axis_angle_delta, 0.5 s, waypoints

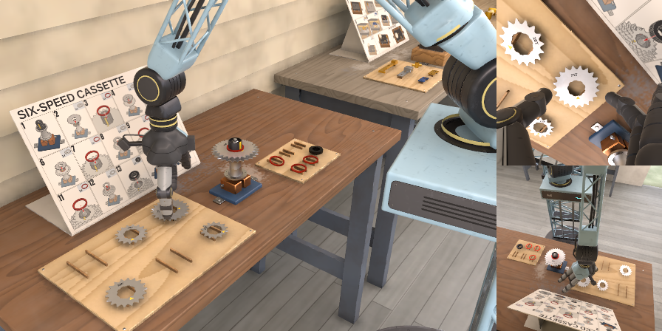R 661 218 48, 0 0 -100, 51 -86 0, 89, tips 0 -58 176, 30 122 159, 0 55 178, -30 123 158. Camera 19 995 693, 42 -76 -50, -87 -49 0

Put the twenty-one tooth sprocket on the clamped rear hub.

position: 0.2 0.4 -1.8; thumb: 0.0 0.1 0.0; index: 0.0 0.3 -0.3; middle: 0.0 0.1 0.0; ring: 0.0 0.2 -0.1
